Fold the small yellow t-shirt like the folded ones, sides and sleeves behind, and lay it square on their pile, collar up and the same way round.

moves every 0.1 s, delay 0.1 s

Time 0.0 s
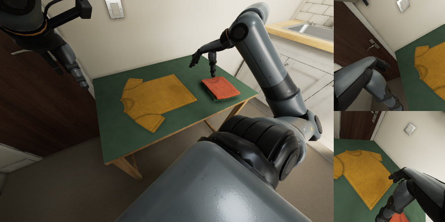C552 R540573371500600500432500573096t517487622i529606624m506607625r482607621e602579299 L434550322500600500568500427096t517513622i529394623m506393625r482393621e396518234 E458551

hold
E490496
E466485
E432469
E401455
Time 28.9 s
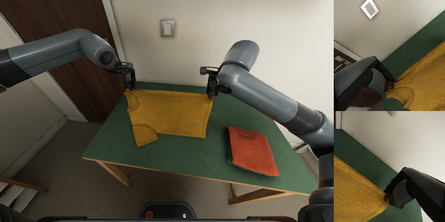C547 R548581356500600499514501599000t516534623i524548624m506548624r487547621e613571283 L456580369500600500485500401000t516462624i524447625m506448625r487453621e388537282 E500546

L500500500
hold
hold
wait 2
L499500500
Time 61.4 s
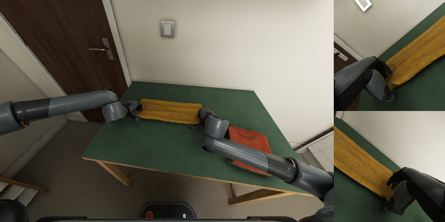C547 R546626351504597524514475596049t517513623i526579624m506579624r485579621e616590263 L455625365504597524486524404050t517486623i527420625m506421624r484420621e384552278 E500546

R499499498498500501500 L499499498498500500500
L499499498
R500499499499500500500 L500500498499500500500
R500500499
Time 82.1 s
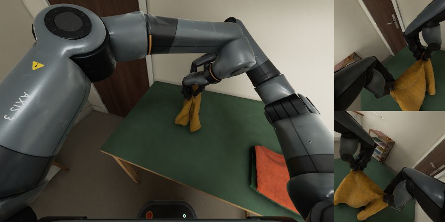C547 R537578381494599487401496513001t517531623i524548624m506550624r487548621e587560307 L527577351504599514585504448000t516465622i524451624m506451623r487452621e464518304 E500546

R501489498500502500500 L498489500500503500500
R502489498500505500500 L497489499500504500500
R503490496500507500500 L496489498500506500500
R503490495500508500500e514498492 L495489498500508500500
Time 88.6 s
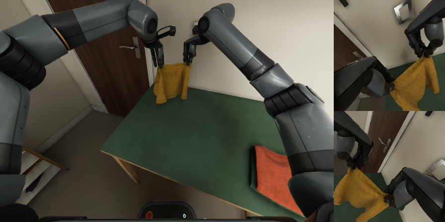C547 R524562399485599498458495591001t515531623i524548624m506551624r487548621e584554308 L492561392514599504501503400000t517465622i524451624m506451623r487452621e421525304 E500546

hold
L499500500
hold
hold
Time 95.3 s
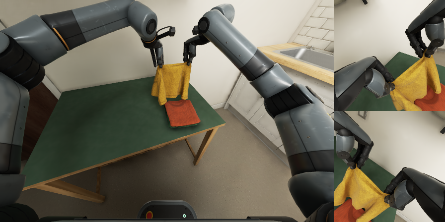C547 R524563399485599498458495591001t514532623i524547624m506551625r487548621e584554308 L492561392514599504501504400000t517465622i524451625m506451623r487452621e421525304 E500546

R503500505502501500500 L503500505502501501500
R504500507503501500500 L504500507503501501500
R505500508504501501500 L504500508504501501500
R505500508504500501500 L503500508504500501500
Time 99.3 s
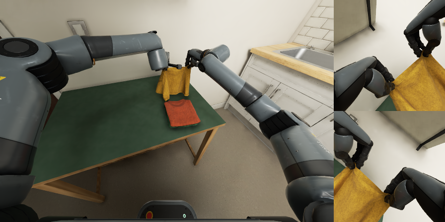C547 R529576420475585547463447577001t514533623i524548624m506552626r487548621e589573303 L497575413503585552496553415000t517464622i524450625m506451623r487452621e430529308 E500546

R500505494 L499504495
R501504490 L500504491
R502503488 L501503487
R502502487 L502502486
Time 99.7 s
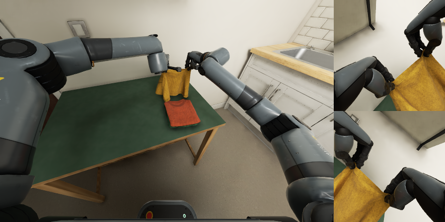C547 R529578417476585547463447576001t514533623i524548624m506552626r487548621e591575301 L497577411503585553496553415000t517464622i524450625m506451623r487452621e429529308 E500546

R502501487 L502501486
R502501487 L501501486
R502501486 L501501486
R503500486e512500491 L502500486
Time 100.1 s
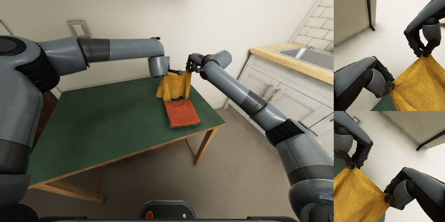C547 R530579412475585547463447576001t514533623i524548624m506552626r487548621e594578298 L498578405503585553496553415000t517464622i524450625m506451623r487452621e426528307 E500546

R503499486 L502499486
R503500485 L502499485
R502500484 L502500484
R503500484 L503500484
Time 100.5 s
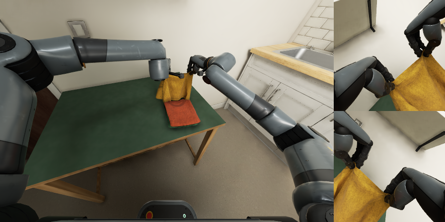C547 R531579405475585547463447577001t514533623i524548624m506552626r487548621e599579294 L499578399503585553496553415000t517464622i524450625m506451623r487452621e424526305 E500546

R503500485 L503500484
R503501485 L503500484e498493496
R503500485 L502500485
R502500485 L502500485
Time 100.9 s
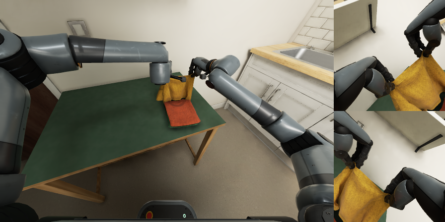C547 R533579399475585547463447576001t514533623i524548624m506552625r487548621e603580290 L500578392503585553496553415000t517464622i524450625m506451623r487452621e423524304 E500546

R502501485 L502501485
R502502485 L502502485
R503503486 L502503486
R503504486 L502503486
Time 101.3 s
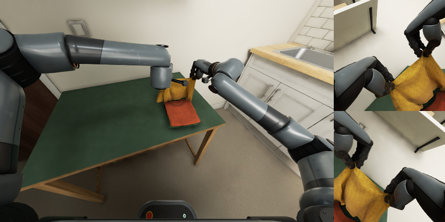C547 R534579392475585547463447576001t514533623i524548624m506552625r487548621e607581285 L501578385503585553496553415000t517464622i524450625m506451623r487452621e422523303 E500546

R502504486 L502504486
R502504487 L502504486
R502505488 L502505487
R502506488 L501505488
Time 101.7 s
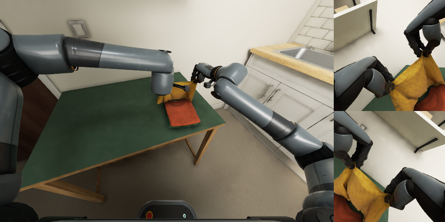C547 R535581386475585547463447576001t514533623i524548624m506552625r487548621e610583281 L502580380503585553496553415000t517464622i524450625m506451623r487452621e421522303 E500546

R502506488 L501505488
R502505488 L501505488
R502505489 L502505489
R502506490 L502506490
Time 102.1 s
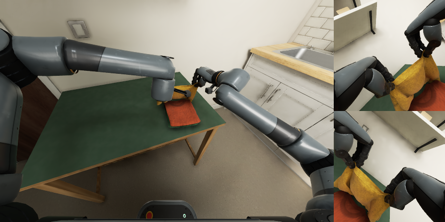C547 R535584381475585547463447576001t514533623i524548624m506552625r487548621e612584276 L503582375503585553496553415000t517464622i524450625m506451623r487452621e421522303 E500546

R502506491 L502506491
R502506491 L501506491
R501504492 L501505491
R501504493 L501504492
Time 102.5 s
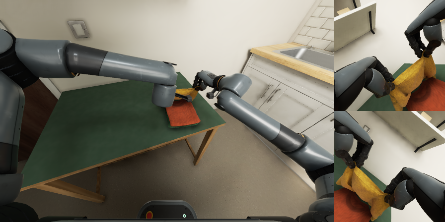C547 R536586377475585547463447577001t514533623i524548624m506552625r487548621e614586272 L504585371503585553496553415000t517464622i524450625m506451623r487452621e421523303 E500546

R501504493 L501504493
R501504494 L501504494
R501502497 L500502496
hold
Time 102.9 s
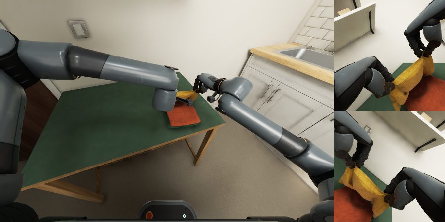C547 R537588375475585547463447576001t514533623i524548624m506552625r487548621e615587270 L504587368503585553496553415000t517464622i524450625m506451623r487452621e422523303 E500546

hold
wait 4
R501502497500499499500 L500502497500500499500
R501505494 L501505494
R501506492 L501506493
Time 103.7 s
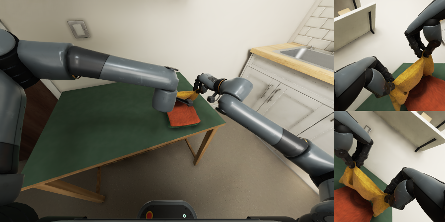C547 R537588374475585547462447576001t514533623i524548624m506552625r487548621e615586269 L505587367504585552497553415000t517464622i524450625m506451623r487452621e421523303 E500546

R502507492 L502507492
R502508492 L502508491
R502509491 L502509491
R502510490 L501510490
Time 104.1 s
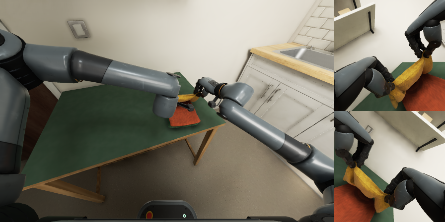C547 R538592371476585546462448576001t514533623i524548624m506552625r487548621e616588265 L505590364504585552497553415000t517464622i524450625m506451623r487452621e422525304 E500546

R502511489 L501511489
R502512489 L502512489
R502512489 L502512489
R502512489 L502512489
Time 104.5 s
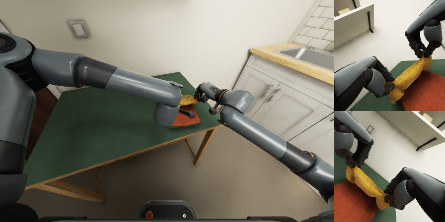C547 R539597366475585546462447576001t514533623i524548624m506552625r487548621e617591258 L506596359504585553497553415000t517464622i524450625m506451623r487452621e425527306 E500546

R502513488 L502512488500501500500
R503513488 L502513488
R503514489 L502513489
R502514490 L502513489
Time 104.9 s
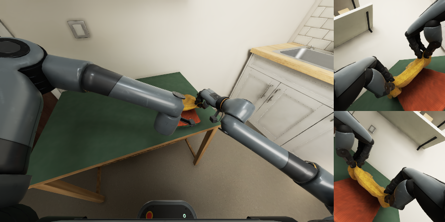C547 R540602361475585547462447576001t514533623i524548624m506552625r487548621e617593254 L507601355504585553496553415000t517464622i524450625m506451623r487452621e426529307 E500546

R502514490 L502513490
R502513490 L502513490
R501512491 L502513491
R501512491 L501512491
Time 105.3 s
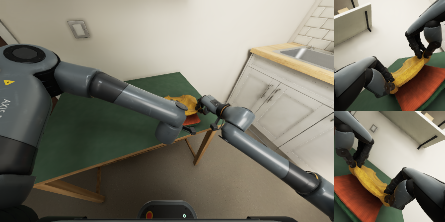C547 R541608357475585547462447576001t514533623i524548624m506552625r487548621e617596246 L508607350504585553496553415000t517464622i524450625m506451623r487452621e429533309 E500546

R502511492 L501511492
R502510493 L501510493
R501510494 L501509493
R501509494 L501508494
